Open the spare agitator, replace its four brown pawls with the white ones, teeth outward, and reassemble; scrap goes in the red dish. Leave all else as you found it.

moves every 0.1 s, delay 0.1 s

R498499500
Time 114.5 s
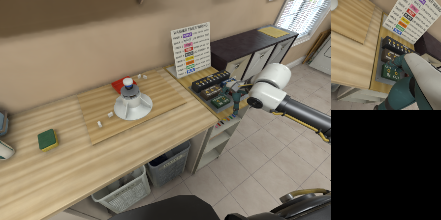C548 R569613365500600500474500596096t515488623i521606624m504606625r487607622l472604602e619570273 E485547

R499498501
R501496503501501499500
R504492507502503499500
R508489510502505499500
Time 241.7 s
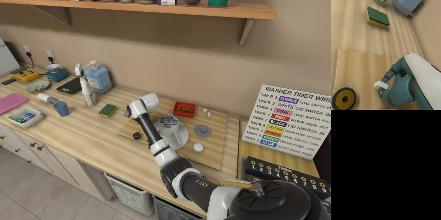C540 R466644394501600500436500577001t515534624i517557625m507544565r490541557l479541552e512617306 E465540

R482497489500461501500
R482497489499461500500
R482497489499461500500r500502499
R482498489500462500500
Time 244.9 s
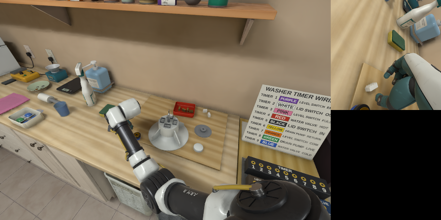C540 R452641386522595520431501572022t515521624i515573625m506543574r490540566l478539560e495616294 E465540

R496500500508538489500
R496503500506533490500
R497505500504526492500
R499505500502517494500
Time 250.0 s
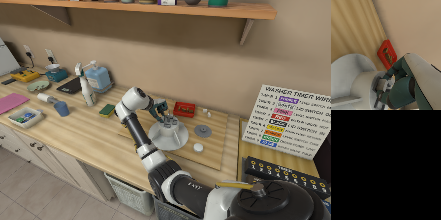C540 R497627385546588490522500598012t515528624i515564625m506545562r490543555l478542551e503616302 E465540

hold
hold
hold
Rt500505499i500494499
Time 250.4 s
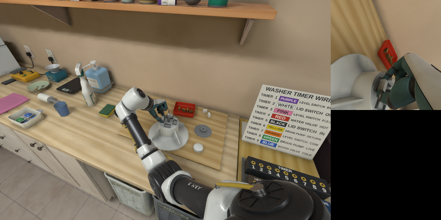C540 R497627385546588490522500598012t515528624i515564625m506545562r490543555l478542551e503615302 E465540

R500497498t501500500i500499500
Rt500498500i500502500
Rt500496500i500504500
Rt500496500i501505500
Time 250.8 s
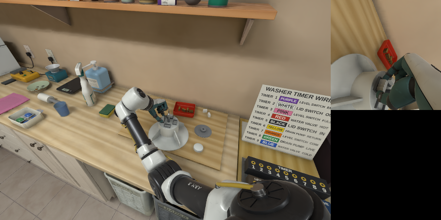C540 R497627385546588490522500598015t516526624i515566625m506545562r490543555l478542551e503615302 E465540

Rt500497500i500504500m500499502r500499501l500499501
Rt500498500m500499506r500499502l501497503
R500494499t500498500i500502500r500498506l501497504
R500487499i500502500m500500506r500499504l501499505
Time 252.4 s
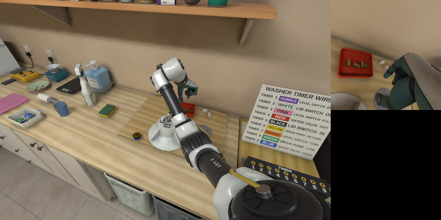C540 R528612406501600498572501569022t515521624i515573625m506543574r490541566l479539559e528604323 E465540

R539518521514520509500
R539520520514520508500
R537522520515520507500
R536523519515520506500
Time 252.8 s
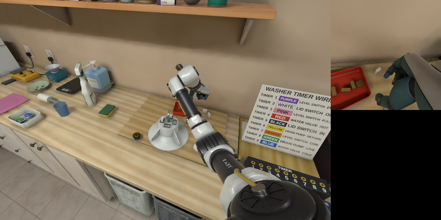C540 R544620416490598518589500546022t515521624i515573625m506543574r490541566l479539559e541605323 E465540

R534525518515519505500
R532527517516519504500
R528531515514517503500
R521533512511513502500
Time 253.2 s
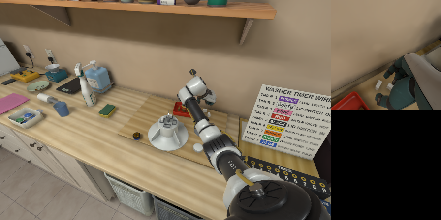C540 R559633426492590543599500517022t515521624i515573625m506543574r490541566l479539559e547605321 E465540

R513530507507508501500
R506521503504504500500
R502511500
hold
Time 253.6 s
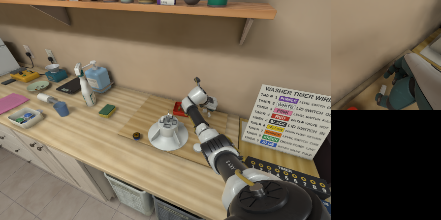C540 R563643429495587550600501510022t515521624i515573625m506543574r490541566l479539559e545606321 E465540

hold
R499498498
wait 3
R500502497500501500500
R500507497500502500500
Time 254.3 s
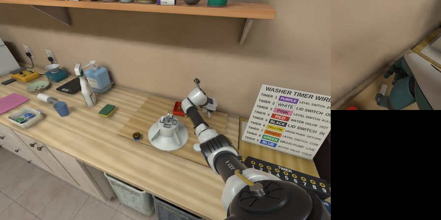C540 R563644429495587550600500509022t515521624i515573625m506543574r490541566l479539559e545606321 E465540

R499510497500502500500
R499509498
R500506498
R500504498t500504500i500495500
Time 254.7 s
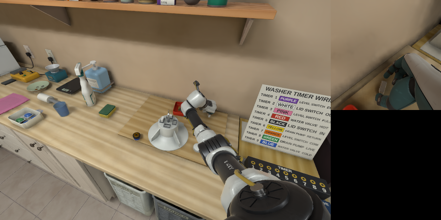C540 R563649429496587550600500507022t515521624i515573625m506543574r490541566l479539559e543606322 E465540

R500502498
R500500498t500504500i500495500
Rt500503500i500495500
Rt500503500i500495500
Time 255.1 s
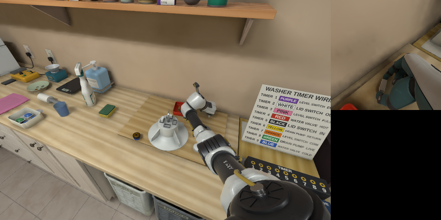C540 R563650429496587550600500507016t515525624i515568626m506543574r490541566l479539559e542606322 E465540

Rt500503500i500494500
Rt499500500i500498499
Rt500504499i501495498r500500499
R498494498500499500500t500509498i501491497m500500497r500500497l500500498
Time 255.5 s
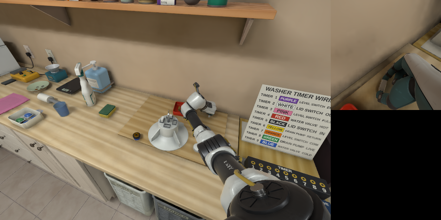C540 R564650429496587550600500507013t515526624i515564626m506543574r490541566l479539559e542606322 E465540

R496487497500498500500t501512497i501490497
R492481495501492500500m500500497r500500497l501500497
R487478492501481500500i501490497m500500497r500500497
R483478491500472500500m500500497r500500497l501501498
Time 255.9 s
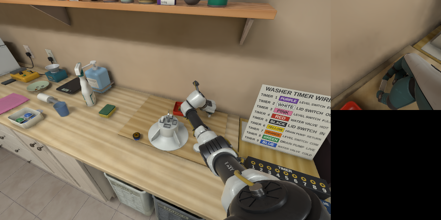C540 R561645428492586550599500515011t515527624i515563625m506543570r490540563l479539556e549609317 E465540

R481478491500465500500m500500497r500500497l500500498
R479480492500462500500
R477480491500462500500m500500497r500501497l500500498
R476479491500462500500
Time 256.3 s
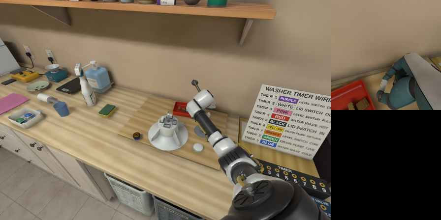C540 R552638425470587540580500560011t515527624i515563625m507543567r490540560l479539554e566609311 E465540

R474478491500462500500
R473477492500463500500m500501498r500501498l500501498
R471477491500464501500
R470476491500464501500
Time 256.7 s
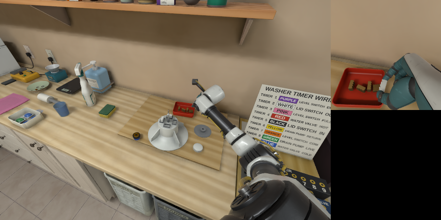C540 R542631421456587522544500590011t515527624i515563625m507544564r490541557l479540552e576603310 E465540

R468476490500465501500m500501499r499501499l500501499
R467475488500467500500
R466475486500468500500
R465475483500468500500
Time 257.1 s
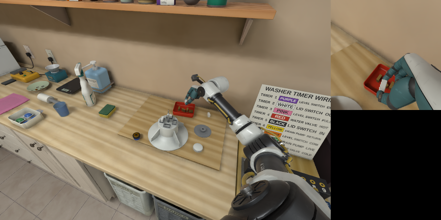C540 R529622415450587498496500600012t515527624i515563625m507545563r490543556l478542551e577597315 E465540

R465475479500469501500
R465475475500470501500
R466476470500471500500
R468478466500472500500
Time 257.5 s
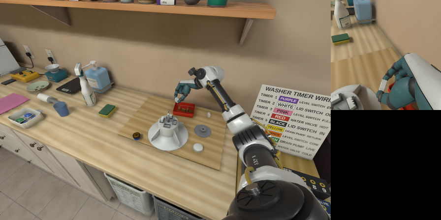C540 R515612406456586476453500588012t515527624i515563625m507545563r490543556l478542550e569594322 E465540

R470479461500472500500
R473481456500473500500
R476485451500475500500
R481488448500476500500
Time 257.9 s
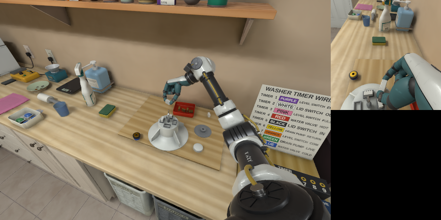C540 R503604390468587461422500563012t515527624i515563625m507545563r490543556l478542550e562594325 E465540

R487491445499477500500
R491495443499478500500
R494500440499479500500
R496509441499481500500
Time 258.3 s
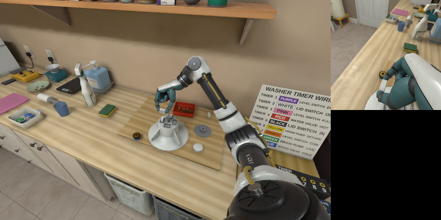C540 R497601365485587453405499530012t515527624i515563625m507545563r490543556l478542550e568596321 E465540

R498521443499483500500
R498534448499486500500
R498546458500489500500
R497556467500491500500
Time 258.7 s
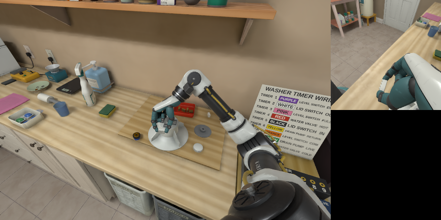C540 R497609346495587451400500509012t515527624i515563625m507545563r490543556l478542550e574598316 E465540

R497561477499493500500
R498560485499495500500
R499557491
R500549495501499499500
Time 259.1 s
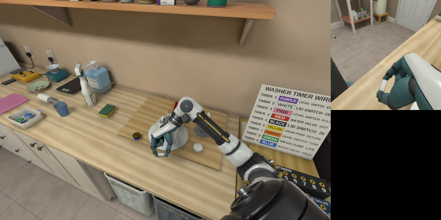C540 R497634335500586449400499498012t515527624i515563625m507545563r490543556l478542550e572612305 E465540

R500538498
R499526499
R499516499
R499508499
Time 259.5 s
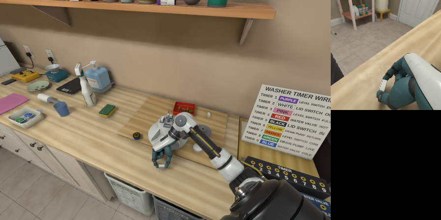C540 R497652334501586450400500498012t515527624i515563625m507545563r490543556l478542550e566620297 E465540

hold
hold
Rt501509498i501492498
R499498500t500503499i500497499
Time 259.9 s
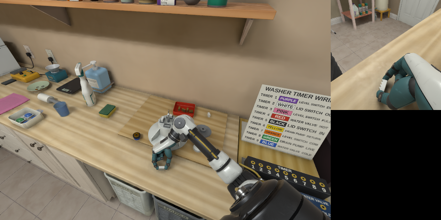C540 R497653334501587450400500498012t515527624i515563625m507545563r490543556l478542550e566621297 E465540

Rt500499500i500501500
Rt500497500i500503500
R500498499t500495500i500504500
Rt500496500
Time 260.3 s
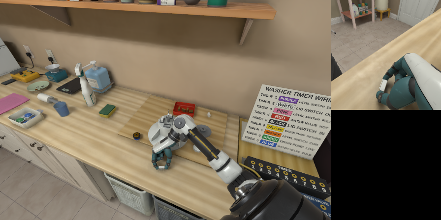C540 R497653334501587450400500498016t515525624i515566625m507545563r490543556l478542550e566621297 E465540

Rt500498500i500504500m500499504r500500503l500499503
Rm500498507r500499504
Rm500498508r500498507l501498506
R498499500i500501500m500500506l501499503
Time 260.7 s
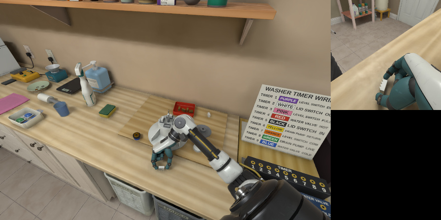C540 R497653334501587450400500498020t515522624i515571625m507543568r490542559l478541553e566620297 E465540

Rm500500504r500501503
Ri500501500r500500502l500500502
Rm499500502r500500502
hold
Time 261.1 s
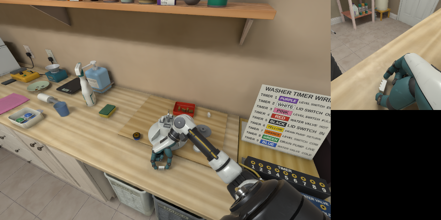C540 R497653335501587450400500498020t515522624i515572625m507543573r490541564l478540557e565621297 E465540

Rr500500501l501500502
R499495499t500499500i500501500r500499501
R499489499
R500483499504500500500
R500482497512499501500
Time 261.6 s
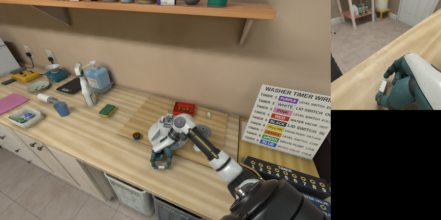C540 R497651335501587450400500498022t515522624i515573625m506543574r490540566l479539559e566620297 E465540

R500485495522500500500
R499488492532500500500
R499492491537500501500
R498498490539499502500
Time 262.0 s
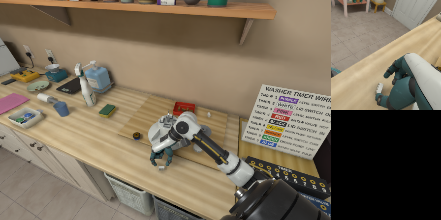C540 R497646334501597477400501498022t515521624i515573625m506543574r490540566l479539559e575617293 E465540

R498502491538500501500
R499503493534500501500
R499502495528500500500
R500502497519500499500
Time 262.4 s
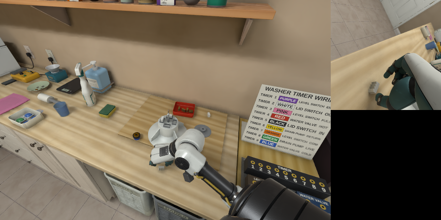C540 R497646333498596529400499497022t515521624i515573625m506543574r490540566l479539559e573627270 E465540

R500501499511501499500
hold
hold
hold
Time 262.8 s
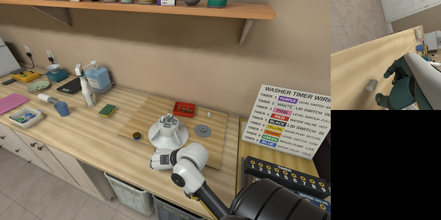C540 R497646333498588547400500497022t515521624i515573625m506543574r490540566l479539559e567631256 E465540

hold
hold
hold
R497500500
hold
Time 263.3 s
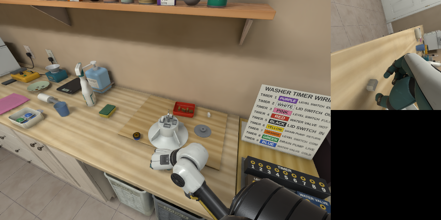C540 R497646333499588547400500497022t515521624i515573625m506543574r490540566l479539559e566631256 E465540

hold
R498499500
hold
hold
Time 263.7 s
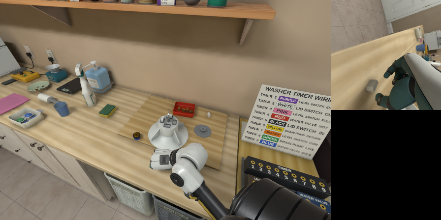C540 R497647333499588547400500497022t515521624i515573625m506543574r490540566l479539559e565631255 E465540

R499504500501501500500
R499509501501502500500
R499511500500502499500
R498511500
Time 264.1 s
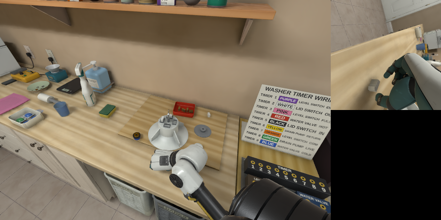C540 R497649334499588547400500499022t515521624i515573625m506543574r490540566l479539559e563632253 E465540

R498509500
R499506500t500504500i500496500
R499503500
R499501500t500504500i500496500
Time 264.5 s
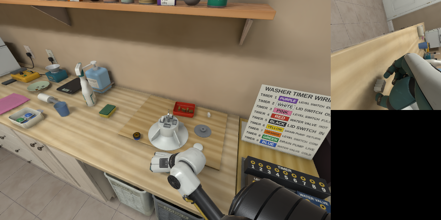C540 R497653334500588547400500500021t515522624i515572625m506543574r490540566l479539559e562632251 E465540

Rt500503500i500496500
Rt500503500i500496500
Ri500496500
Rt500503500i500496500
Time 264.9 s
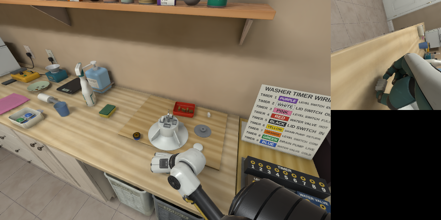C540 R497653334500588547400500500014t515527624i516567625m506543574r490540566l479539559e562632251 E465540

Ri499500500
Ri500497499
Rt500506499i501492498m500500498r500501498l500500498
Rt501510498i502488497m501500497r500500497
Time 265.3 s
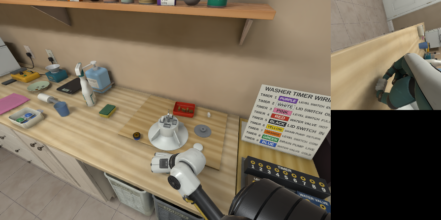C540 R497653334500588547400500500012t515528624i515567626m506543574r490540566l479539559e562632251 E465540

R499499500m501500497r500500497l501500497
Rt501512497i501489497m500500497r500500497
Rm500500497r500500497l501501498
Rm500500497r500500497l500500498
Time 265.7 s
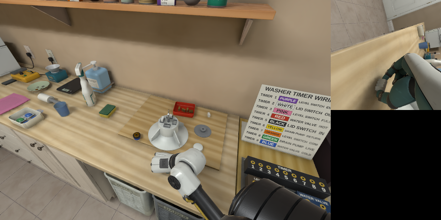C540 R497653334500588547400500500011t515528624i516564625m507543571r490540562l479539556e562632251 E465540

Rm500500497r500500497l500500498
R499495500
R499488500m500500497r500501497l500501498
R499478505
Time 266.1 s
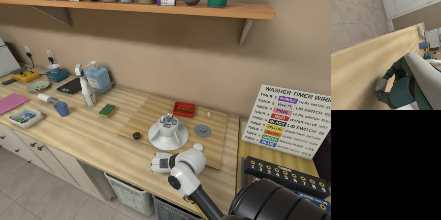C540 R497652334500588547400500500011t515529624i515565625m507543567r490540559l479540554e563632252 E465540

R500470515500502500500m500500497l500501498
R502465528500505500500
R504464541500507500500m500501498r500501499l500501499
R505464549500508500500
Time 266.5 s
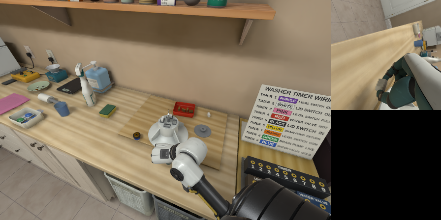C540 R498640342502588547400500504011t515529624i515565625m507543563r490541557l478541552e570628272 E465540

R505465552500508500500
R505466550500508500500t500511497m500501500r500502499
R505467548500508500500
R504474541501507500500
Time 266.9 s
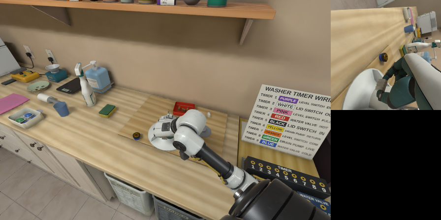C540 R501628360507588546401500514011t515529624i515565625m507545563r490542556l478542551e575619290 E465540

R502484533501505500500
R501496521
R500504510
R500506502
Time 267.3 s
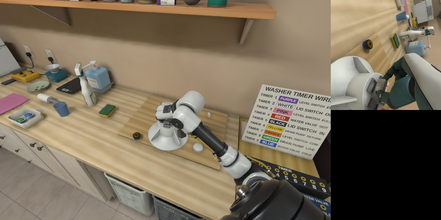C540 R503621375510588546402500521011t515529624i515565625m507545563r490543556l478542551e571615301 E465540

hold
hold
hold
hold
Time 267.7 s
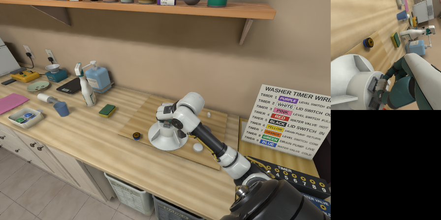C540 R503623375510588546402500521011t515529624i515565625m507545563r490543556l478542551e571616300 E465540

hold
R499500499500502500500
R500501498500503501500
R500504498
R499505498500501500500
R499506499
